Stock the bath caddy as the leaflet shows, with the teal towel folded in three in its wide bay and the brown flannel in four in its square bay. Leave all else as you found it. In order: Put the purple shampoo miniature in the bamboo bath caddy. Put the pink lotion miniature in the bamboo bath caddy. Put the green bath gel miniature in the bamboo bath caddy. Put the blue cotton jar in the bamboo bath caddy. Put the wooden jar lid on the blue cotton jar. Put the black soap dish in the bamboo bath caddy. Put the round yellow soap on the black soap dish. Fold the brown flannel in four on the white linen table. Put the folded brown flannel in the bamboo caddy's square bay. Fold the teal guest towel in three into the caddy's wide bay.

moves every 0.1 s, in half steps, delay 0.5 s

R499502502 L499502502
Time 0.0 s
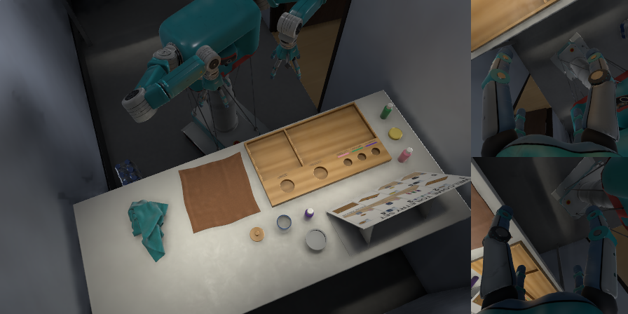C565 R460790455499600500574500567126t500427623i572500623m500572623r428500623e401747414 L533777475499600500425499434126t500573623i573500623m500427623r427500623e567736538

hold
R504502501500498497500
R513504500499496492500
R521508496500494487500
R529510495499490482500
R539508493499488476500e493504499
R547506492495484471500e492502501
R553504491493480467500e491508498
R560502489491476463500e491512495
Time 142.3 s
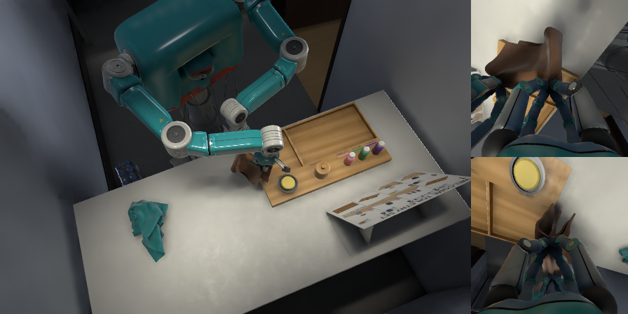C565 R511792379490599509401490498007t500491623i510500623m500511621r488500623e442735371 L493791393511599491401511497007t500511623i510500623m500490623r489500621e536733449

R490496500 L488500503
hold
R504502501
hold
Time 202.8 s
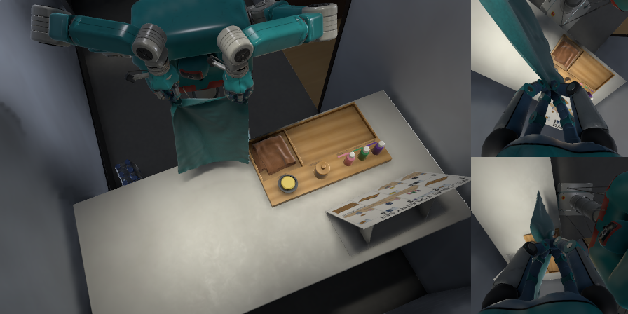C565 R438711396500600500558500581002t500496624i506500622m500511625r491500624e369661418 L490711391499600500483500599000t500509624i507500624m500496627r493500624e546679431

hold
hold
hold
hold
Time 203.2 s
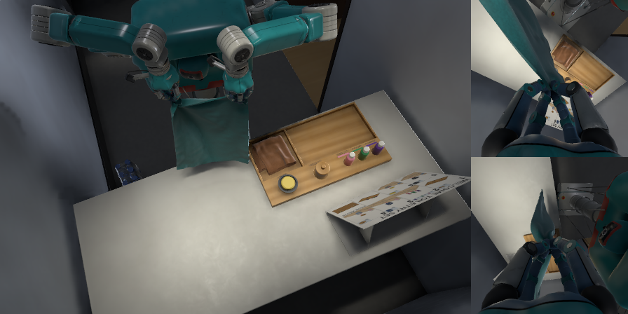C565 R438711396500600500558500581002t500496624i506500622m500511625r491500624e369661418 L490711391499600500483500599000t500509624i507500624m500496627r493500624e546679431

hold
hold
hold
hold
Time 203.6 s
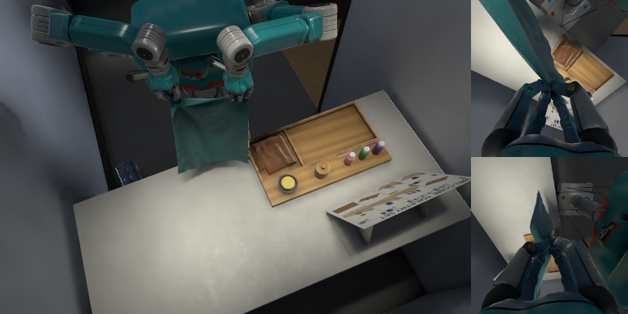C565 R438711396500600500558500581002t500496624i506500622m500511625r491500624e369661418 L490711391499600500483500599000t500509624i507500624m500496627r493500624e546679431

B499500501
B493500506
R499502504 B482500516
B469499528
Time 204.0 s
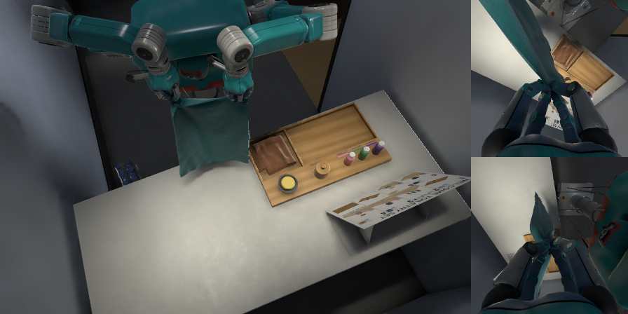C565 R438711396500600500558500581002t500496624i506500622m500511625r491500624e369661418 L490711391499600500483500599000t500509624i507500624m500496627r493500624e546679431

L499496514 B458499539
R500498513 L500498513 B449500547
B443501555
B440501563
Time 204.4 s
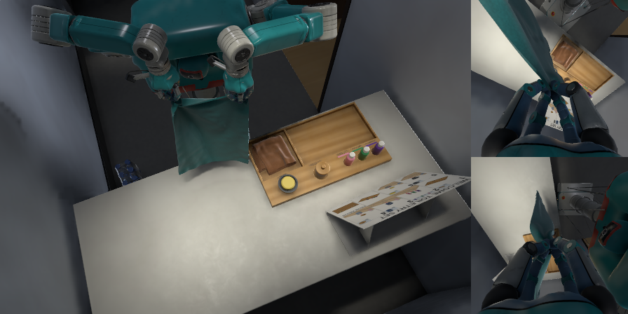C565 R439711397500600500558500582002t500496624i506500622m500511625r491500624e369661419 L490712393499600501482499598000t500509624i507500624m500496627r493500624e546679432

R500502500 B439501568
B442501570
B447502568
L501502498 B456503562
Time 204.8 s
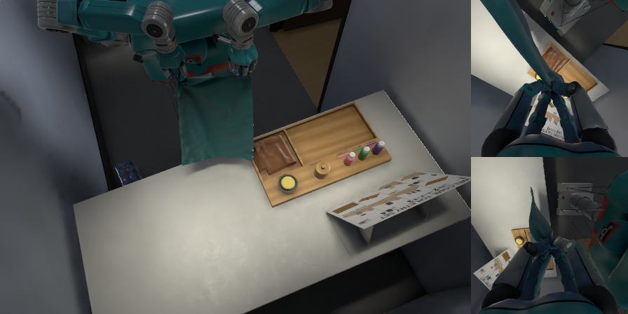C565 R442711421500600500548500588002t500496624i506500622m500511625r491500624e370661434 L494711422499600500472500596000t500509624i507500624m500496627r493500624e545679468

B467503555
B480504545
L502504494 B493504531
B506504524
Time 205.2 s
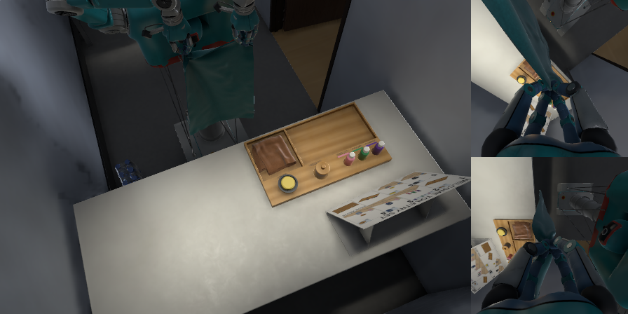C565 R444711443500600500538500593002t500496624i506500622m500511625r491500624e371661446 L495711450499600500461500592000t500509624i507500624m500496627r493500624e542680497

B517504521
R502504494 B528504522
B538504524
B547505529
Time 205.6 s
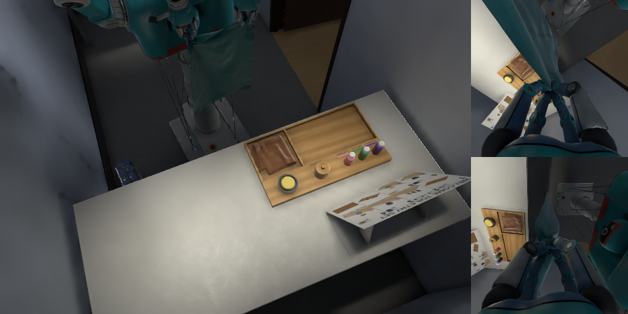C565 R447711456500600500529500596002t500496624i506500622m500511625r491500624e374661453 L497711468500600500452500588000t500509624i507500624m500496627r493500624e538680522

B554505538
B560506542
B564507546
R502502501 B566508547
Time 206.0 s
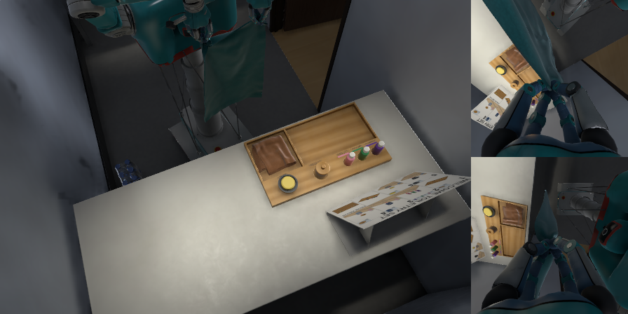C565 R463711449500600500517500599002t500496624i506500622m500511625r491500624e391661438 L511711467500600500442500581000t500509624i507500624m500496627r493500624e546680527

B566509544
B564510540
B561511535
B557512528
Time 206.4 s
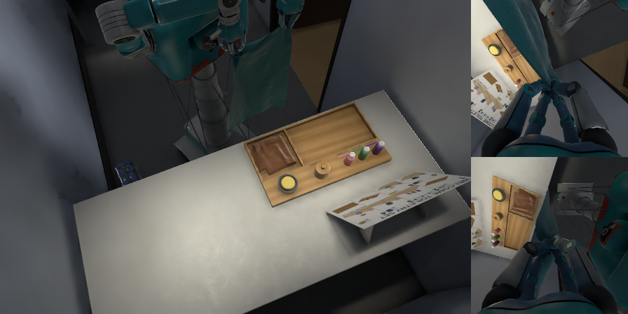C565 R488711436500600500502500600002t500496624i506500622m500511625r492500624e414661418 L533711462500600500430500572000t500509624i507500624m500496627r493500624e556680526

B550513521
B542513514
R493500502 L494500501 B533514505
B522515494
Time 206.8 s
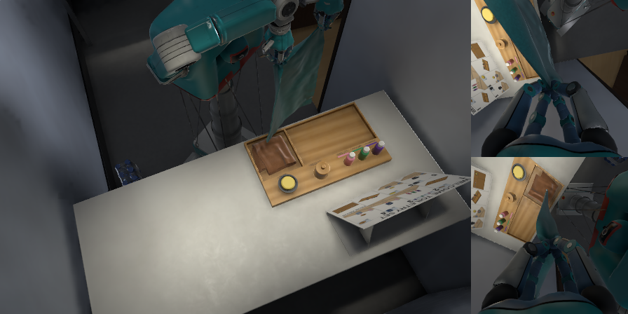C565 R527711426500600500481500598002t500496624i506500622m500511625r492500624e463661390 L565711460500600500416500555000t500509624i507500624m500496627r493500624e575680529

B510516484
hold
hold
hold
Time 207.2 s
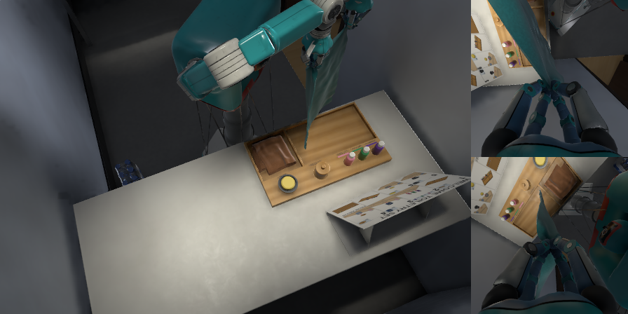C565 R547711423500600500470500596002t500496624i506500622m500511625r492500624e485661381 L582712461499600500411499546000t500509624i507500624m500496627r493500624e583680530

hold
L500502500
hold
hold
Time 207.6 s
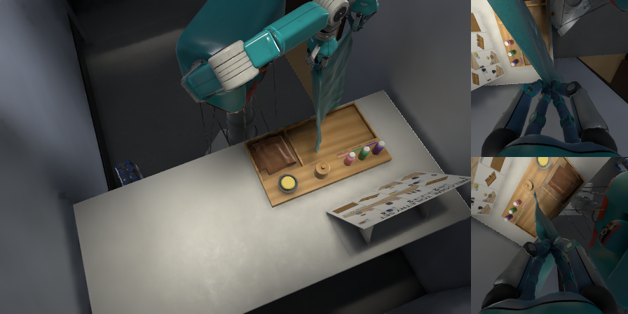C565 R548711420500600500472500596002t500496624i506500622m500511625r492500624e488661379 L583711458500600500412500548000t500509624i507500624m500496627r493500624e588679527

hold
hold
B500500500
hold
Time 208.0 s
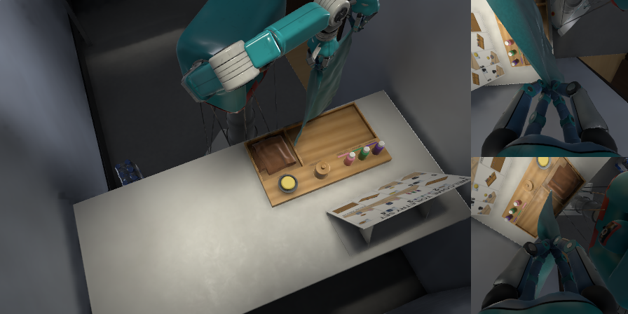C565 R549711420500600500472500596002t500496624i506500622m500511625r492500624e488661379 L584711457499600500412500548000t500509624i507500624m500496627r493500624e588680526

hold
hold
hold
hold
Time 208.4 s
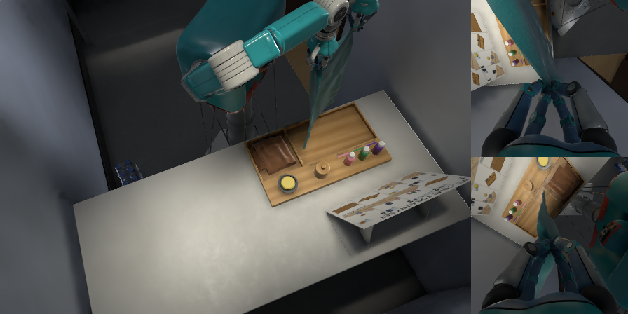C565 R549711420500600500472500596002t500496624i506500622m500511625r492500624e488661379 L584711457500600500412500548000t500509624i507500624m500496627r493500624e588679526

hold
hold
hold
hold
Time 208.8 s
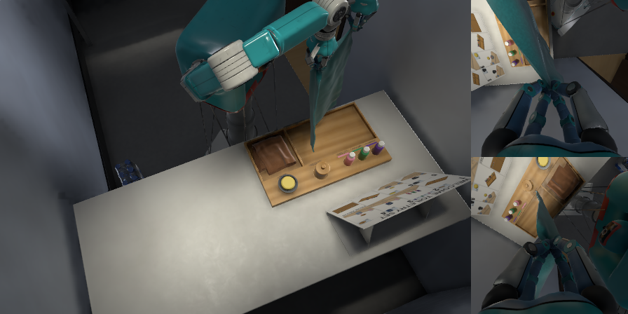C565 R548711420500600500472500596002t500496624i506500622m500511625r492500624e488661379 L584711457500600500412500548000t500509624i507500624m500496627r493500624e588680526

hold
hold
hold
hold
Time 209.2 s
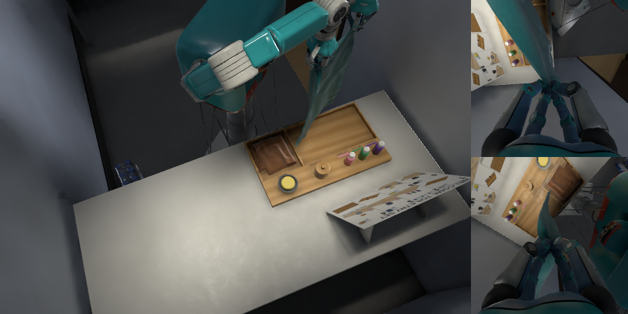C565 R548711420500600500472500596002t500496624i506500622m500511625r492500624e488661379 L584711457500600500412500548000t500509624i507500624m500496627r493500624e588680526

hold
hold
hold
hold
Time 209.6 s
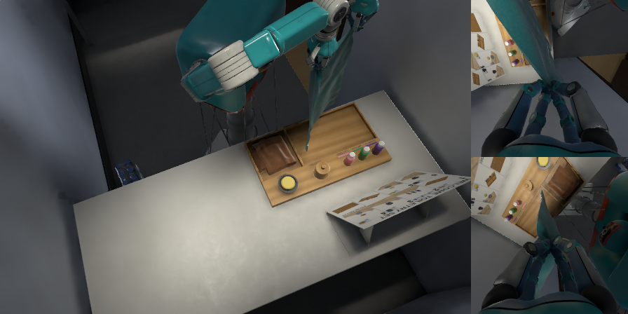C565 R548711420500600500472500596002t500496624i506500622m500511625r492500624e488661379 L584711457500600500412500548000t500509624i507500624m500496627r493500624e588680526

hold
hold
hold
hold
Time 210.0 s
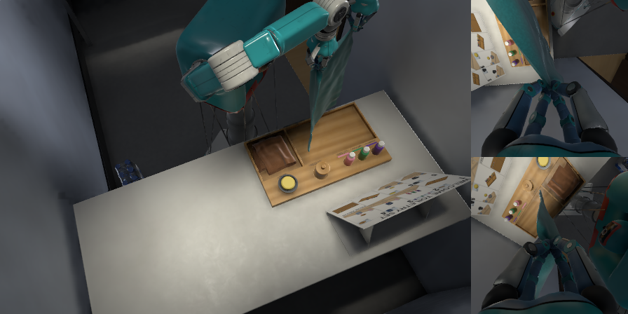C565 R548711420500600500472500596002t500496624i506500622m500511625r492500624e488661379 L584711457500600500412500548000t500509624i507500624m500496627r493500624e588680526

hold
hold
hold
hold
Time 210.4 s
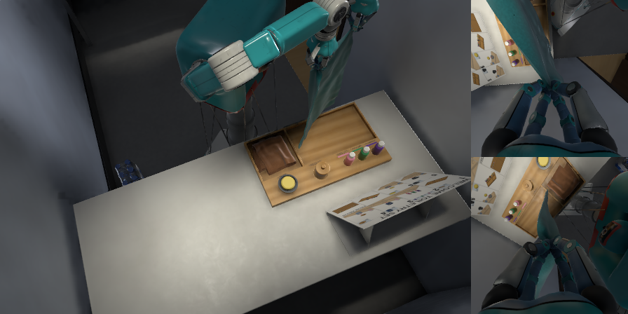C565 R548711420500600500472500596002t500496624i506500622m500511625r492500624e488661379 L584711457500600500412500548000t500509624i507500624m500496627r493500624e588680526

hold
hold
hold
hold
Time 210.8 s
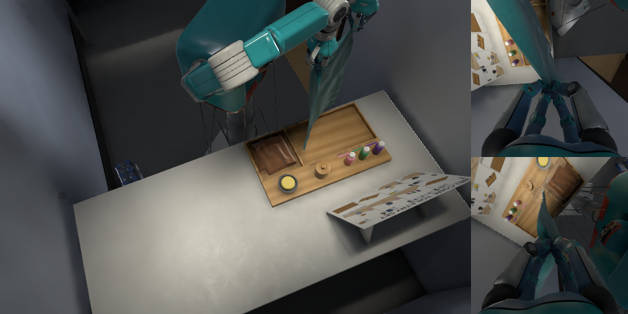C565 R548711420500600500472500596002t500496624i506500622m500511625r492500624e488661379 L584711457500600500412500548000t500509624i507500624m500496627r493500624e588680526

hold
hold
hold
hold
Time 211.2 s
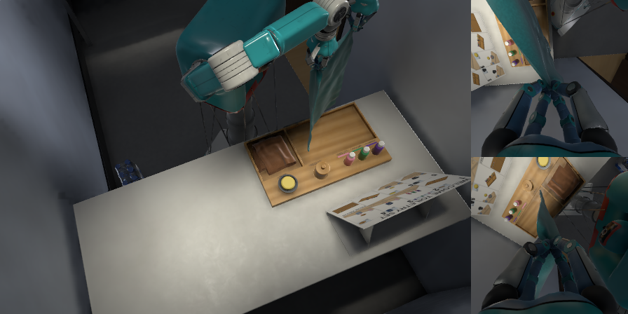C565 R548711420500600500472500596002t500496624i506500622m500511625r492500624e488661379 L584711457500600500412500548000t500509624i507500624m500496627r493500624e588680526

hold
hold
hold
hold
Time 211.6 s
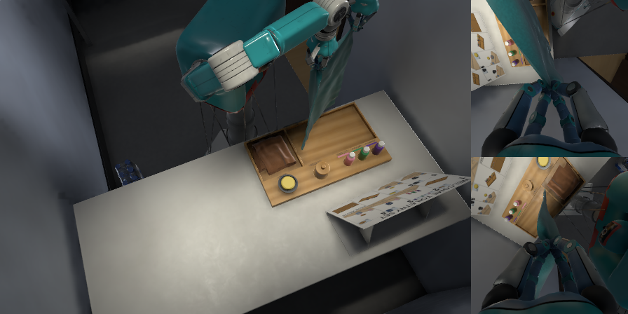C565 R548711420500600500472500596002t500496624i506500622m500511625r492500624e488661379 L584711457500600500412500548000t500509624i507500624m500496627r493500624e588680526

hold
hold
hold
hold
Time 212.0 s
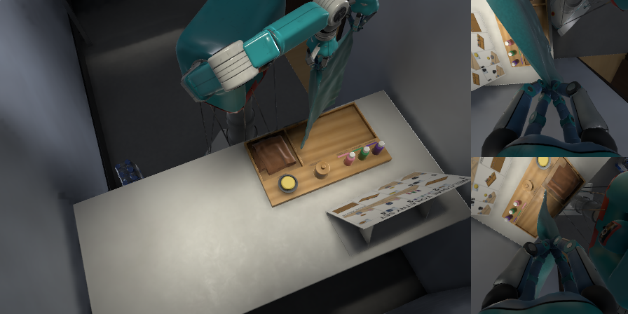C565 R548711420500600500472500596002t500496624i506500622m500511625r492500624e488661379 L584711457500600500412500548000t500509624i507500624m500496627r493500624e588680526

hold
R500502497500506500500 L504502495
R502504494500514500500 L510504487498498499500
R509506489500524500500 L519506477494498498500
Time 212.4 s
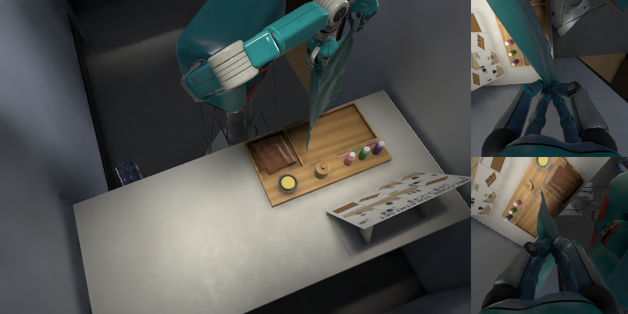C565 R548711420500600500472500596002t500496624i506500622m500511625r492500624e488661379 L584711457500600500412500548000t500509624i507500624m500496627r493500624e588680526

R512508484500530500500 L526508470492498497500
R512508484500534500500 L532508466494496498500
R511508483500536500500 L531508464494496498500
R512508482500536500500 L530508462492498497500
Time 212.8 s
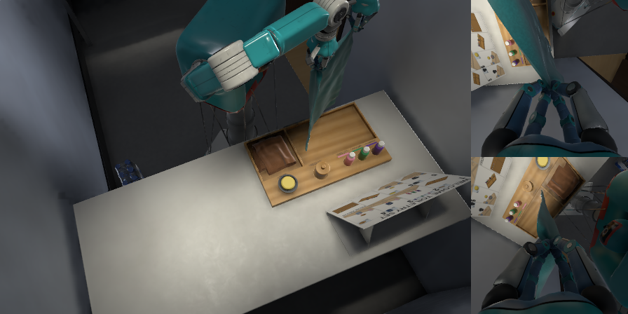C565 R549711419500600500477500597002t500496624i506500622m500511625r492500624e488661379 L585711456500600499412500547000t500509624i507500624m500496627r493500624e588680525

R512510482500536500500 L529508464492498497500
R514510483500538500500 L530508465492496497500
R512508484500538500500 L531508464492496497500
R512508484500536500500 L530508462492498497500
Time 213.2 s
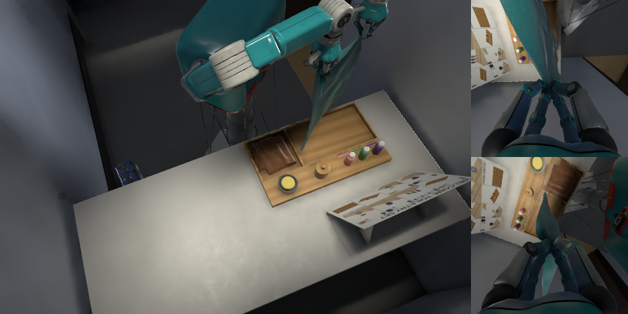C565 R551713416500600500499500600002t500496624i506500622m500511625r492500624e488661379 L591713449501600495411503546000t500509624i507500624m500496627r493500624e588681522

R514508483501536498500 L528506461492498497500
R515508484501536498500 L527506463492496497500
R515510484500536500500 L527508463492496497500
R514510486500536500500 L527508463492496497500
